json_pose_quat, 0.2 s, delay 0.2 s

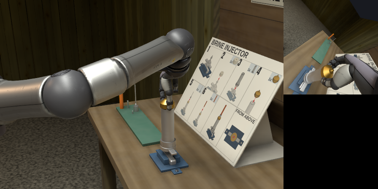R 472 -314 175, -1 -1 -100, 51 86 -2, 33, tips 12 17 104, 21 63 105, 5 63 105, -8 34 50. Base. Camera -137 -1048 541, 55 77 -34, 80 -59 -4
{"arm": {"position": [0.472, -0.314, 0.175], "rotation": [0.004, -0.264, -0.965, 0.008], "gripper": 0.033, "thumb": [0.012, 0.017, 0.104], "index": [0.021, 0.063, 0.105], "middle": [0.005, 0.063, 0.105], "ring": [-0.008, 0.034, 0.050]}, "base": [0.000, 0.000, 0.000]}

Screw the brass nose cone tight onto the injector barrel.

{"arm": {"rotation": [0.004, -0.713, -0.702, 0.003], "gripper": 0.018, "thumb": [0.014, 0.032, 0.101], "index": [0.019, 0.054, 0.103], "middle": [0.005, 0.053, 0.102], "ring": [-0.008, 0.035, 0.048]}}
